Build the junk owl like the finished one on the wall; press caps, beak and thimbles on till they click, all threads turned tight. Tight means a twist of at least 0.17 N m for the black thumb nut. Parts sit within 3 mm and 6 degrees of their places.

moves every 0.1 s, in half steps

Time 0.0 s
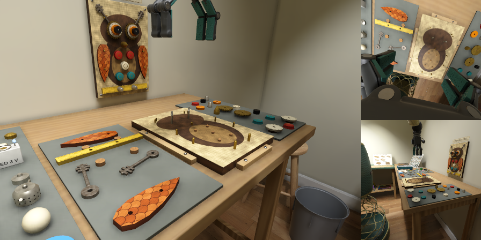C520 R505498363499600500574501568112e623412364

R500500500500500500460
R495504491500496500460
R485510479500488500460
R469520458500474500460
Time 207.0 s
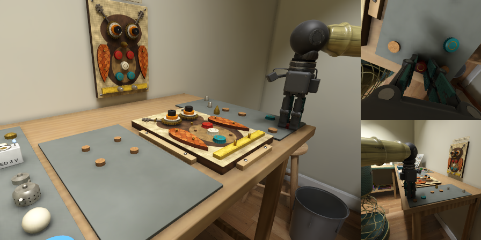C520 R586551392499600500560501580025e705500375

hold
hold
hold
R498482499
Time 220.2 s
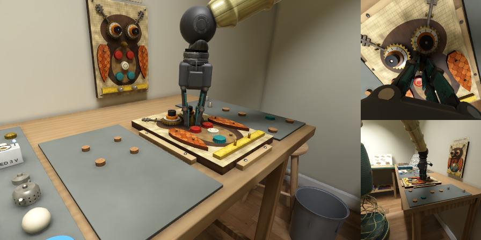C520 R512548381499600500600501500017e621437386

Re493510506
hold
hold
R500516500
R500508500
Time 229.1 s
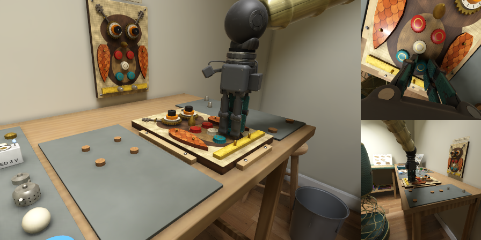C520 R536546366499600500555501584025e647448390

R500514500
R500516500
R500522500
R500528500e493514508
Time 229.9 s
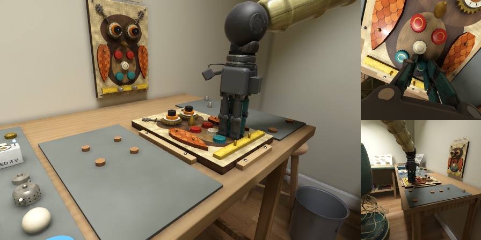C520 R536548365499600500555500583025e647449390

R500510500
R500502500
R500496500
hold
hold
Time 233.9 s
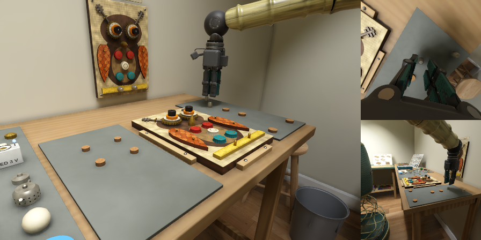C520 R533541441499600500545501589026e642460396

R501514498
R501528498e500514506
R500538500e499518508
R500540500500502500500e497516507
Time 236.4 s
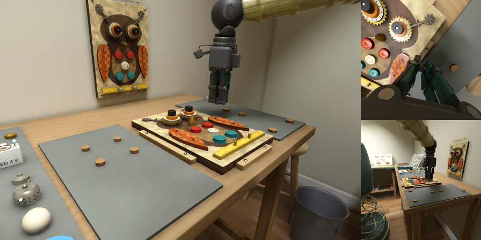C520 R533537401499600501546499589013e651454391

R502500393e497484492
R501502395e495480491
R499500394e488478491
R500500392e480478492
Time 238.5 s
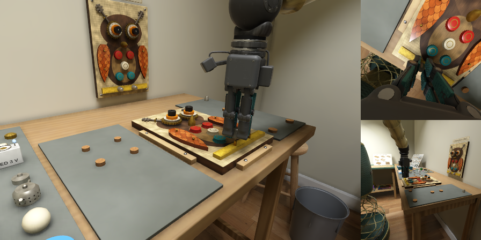C520 R534541348499600500546500589013e640441387

R501512498
R501512498
R500512500
R500514500
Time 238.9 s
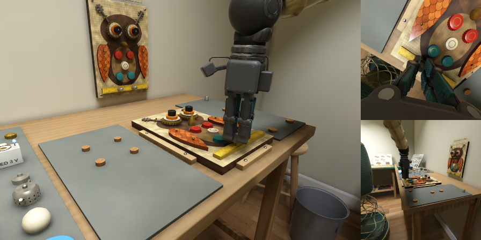C520 R534543348499600500546500589013e640441387

R498516499
R499516497
R501516498
R500524500e494516510
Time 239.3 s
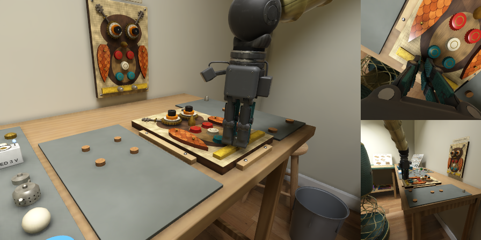C520 R534545348499600501546500589013e638441387

R500530500e491518512
R500530500
hold
hold
R500520500
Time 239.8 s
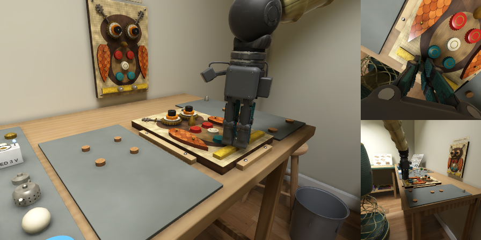C520 R534545348499600501546500589013e639442388

R500508500
R500502500498500499500
R500496500
hold
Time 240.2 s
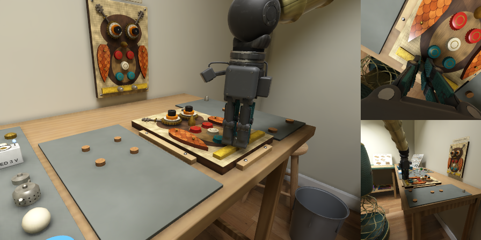C520 R534545348499600500546501589013e639443388

hold
R498494499500500500510
R498494499500500500507
hold
R501500498
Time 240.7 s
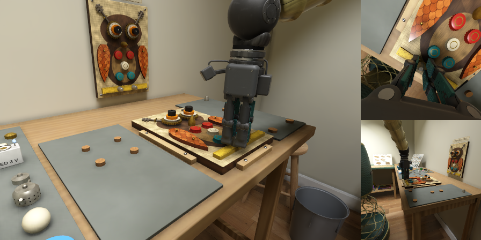C520 R534545348499600500546500589020e639442388

hold
hold
hold
R500482500
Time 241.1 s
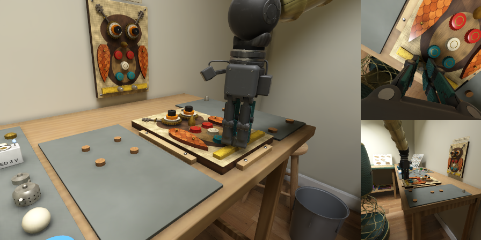C520 R534544348499600500546501589020e639442388

R499464504
R499456530e527502496
R498462559500500500507e537516504
R498478587e536526508
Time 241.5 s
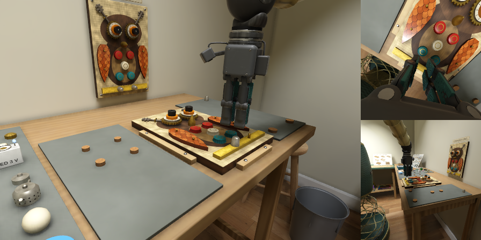C520 R534536357499600500546501589024e645442387

R499492601e530530510
R499500605e526530510
R498502609e515528510
R498502609e513524510
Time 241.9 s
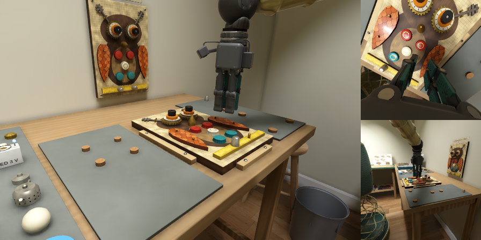C520 R534536381499600499546501589027e651449389

R497500606e505520509
R497500606e501518509
R498500609e496516509
R498500609e492514510
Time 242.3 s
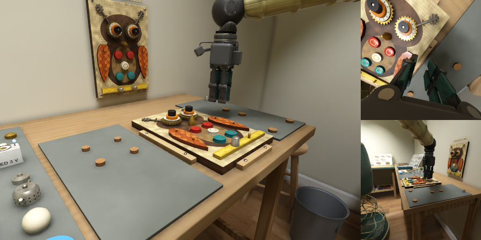C520 R534536401499600499546501589027e651454391

R498500607e487514510
R497500606e483514510
R496500608e476512512
R496500608e473512513
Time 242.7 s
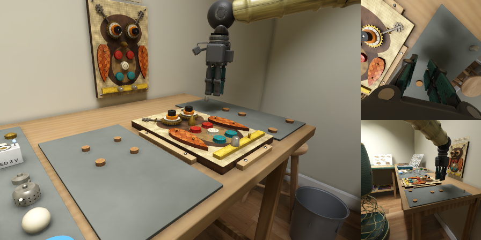C520 R533536428499600499546501589027e648457394

R497500606e469512513
R497500606e463512513
R497498606e461512512
R495498604e456512513
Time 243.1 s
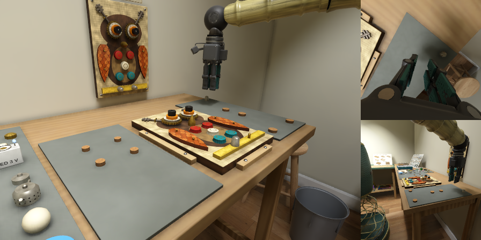C520 R533536451499600499546501589027e641460397

R497500595e454514514
R497508574
R496516548
R497518525
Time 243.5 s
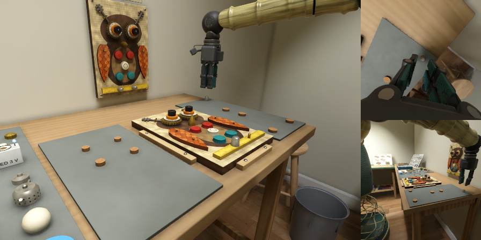C520 R533538466499600499546501589027e633463399

R496516509
R497512501
R498506499
hold
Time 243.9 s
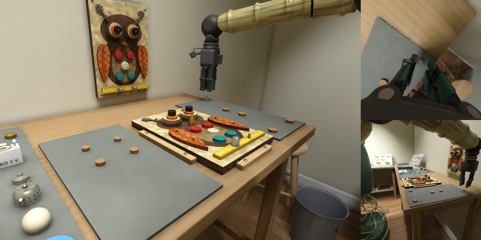C520 R533541467499600500546501589027e632464400

hold
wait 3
R498514499
R500528500
R500540500
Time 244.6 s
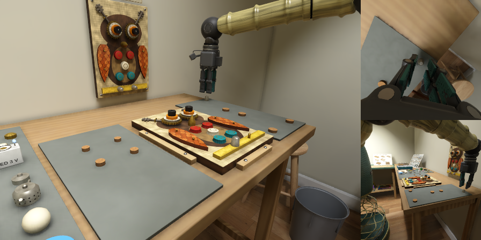C520 R533544467499600500546501589027e631465400

R500542500500498500500e499520508
R501532498e500516506
R501518498e501508503
R499506497e499506502
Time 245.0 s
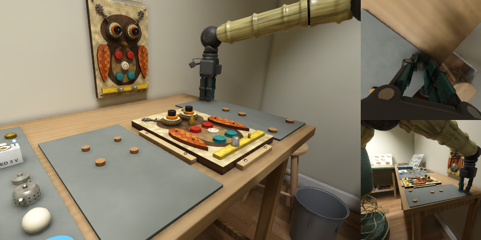C520 R533551467499600500545501589027e631468401

hold
hold
R500500500500500500473
hold
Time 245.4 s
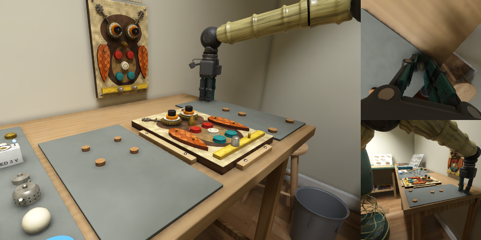C520 R533551467499600500545501589026e631468401

hold
hold
hold
hold
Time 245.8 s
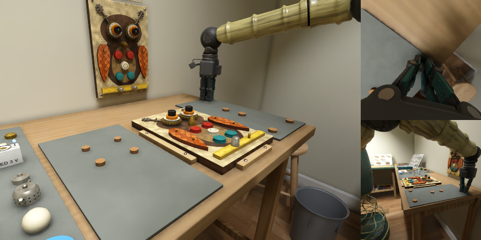C520 R533551467499600500545501589013e631468401

R499480497
R501460492
R504444463
R508442432e543470485
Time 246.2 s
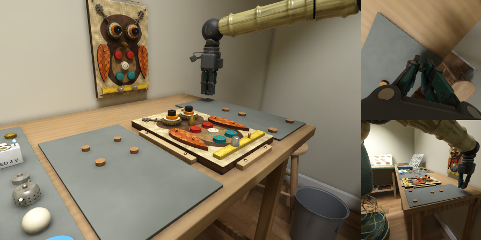C520 R533544463499600500545501589013e633464399

R510456409e552474482
R510476399e552480482
R512490393e552486484
R513496391e546490486
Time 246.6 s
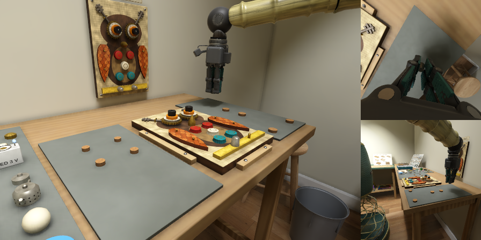C520 R535538442499600501545500589013e645460396

R513500391498502499500e542492486
R511502390e537492487
R511500390e533492487
R511500390e529494488
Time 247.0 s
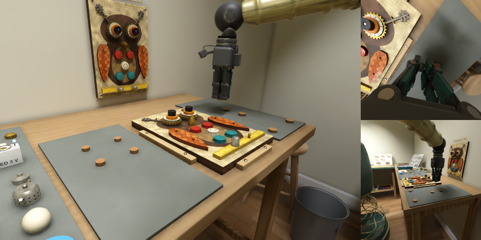C520 R538538416499600501546500589013e654458392

R513500391e526494489
R513500391e522492489
R511498390e515490489
R511500390e511490489
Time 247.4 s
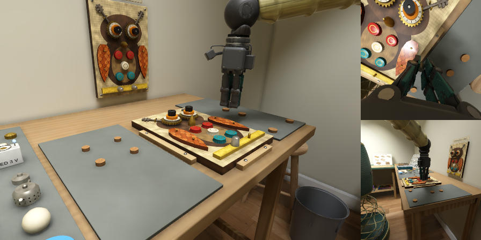C520 R541538395499600501546500589013e659456390

R511500390e507488492
R512500393e503486493
R511502397e497484492
R510504403e492484493
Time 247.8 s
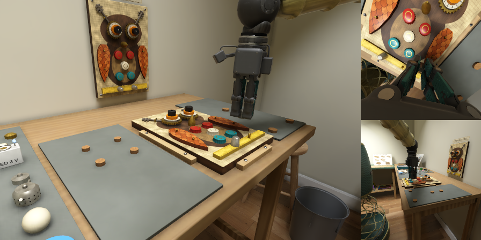C520 R544538370499600501546500589013e660452388

R509506424e491486496
R505508444e490490498
R503510465
R502508479
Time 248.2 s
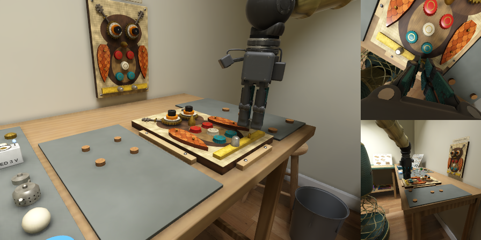C520 R545539360499600500546500589013e658450387

R502506490
R500506496
hold
hold
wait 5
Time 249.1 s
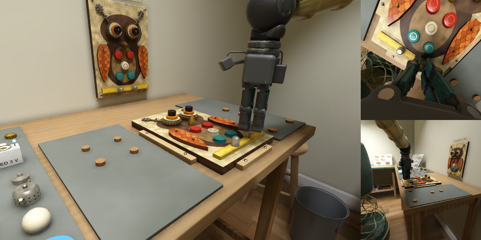C520 R545541358499600500546500589013e657450387

R500506500
R500512500
R500514500
R500512500
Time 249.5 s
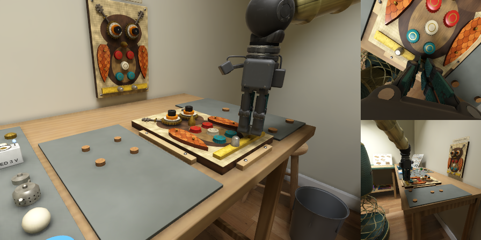C520 R545543358499600500546501589013e657450388

R500512500
R500514500
R501516498
R501518498
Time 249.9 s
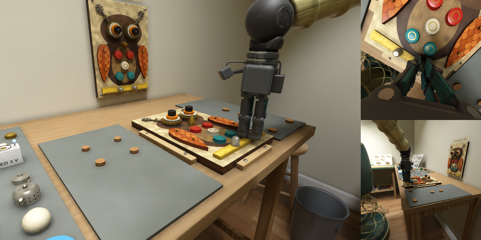C520 R545545358499600500546501589013e656451388

R500522500
R500528500e492514510
R500530500
hold
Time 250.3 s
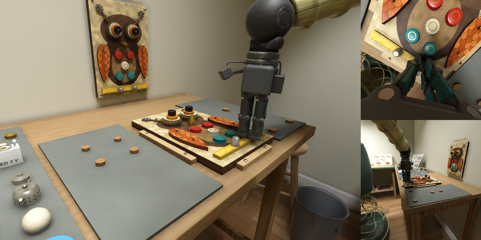C520 R545546358499600500546500589013e656451389

hold
R500520500
R500508500
R500502500
R500496500
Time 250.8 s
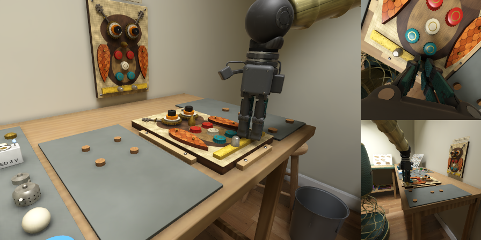C520 R545546358499600500546501589013e656451388

hold
R500494500
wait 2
R500494500500500500510
R500494500500500500507
hold
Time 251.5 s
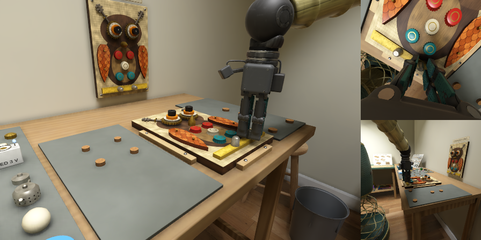C520 R545545359499600500546501589022e657451388

hold
hold
hold
R499484497
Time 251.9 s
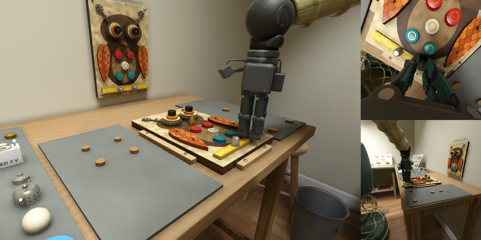C520 R545545359499600500546501589020e657451388

R498464499
R497436501e516486487
R499416504500500500540e519486484
R497406514500500500540e521480480
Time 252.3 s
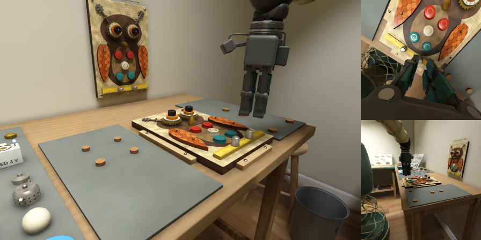C520 R545529359499600500546501589025e660448385

R492406525500500500540e514480482
R489418534501500498540e505482487
R486436540501500498540
R489458534498500499537
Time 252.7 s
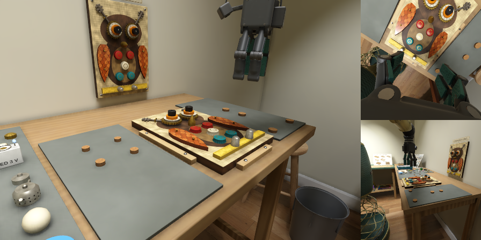C520 R543513367499600500546501589096e662444382

R493476523
R497490512
R499498504503500499500
hold
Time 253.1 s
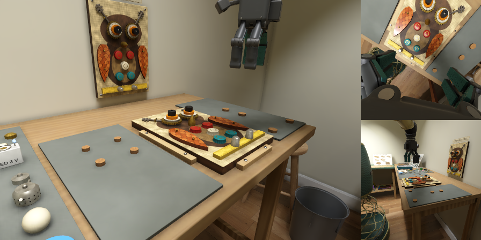C520 R542511369500600500546500589112e662444382

hold
hold
hold
hold
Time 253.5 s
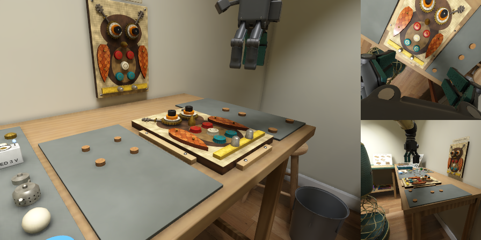C520 R542511369500600500546500589112e662443382

hold
hold
hold
hold
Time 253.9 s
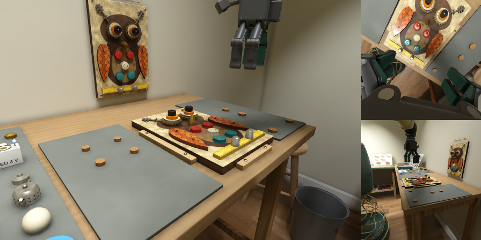C520 R542511369500600500546500589112e662443382

done
